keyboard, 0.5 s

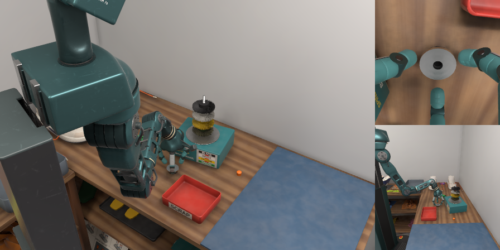R -55 1016 1105, 0 100 0, -86 0 -51, 55, tips 0 -36 152, 31 18 153, -31 18 152. Base. Camera 1839, 0 60 80, 100 0 0

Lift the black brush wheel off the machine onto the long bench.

> d14 r109 w15 e2
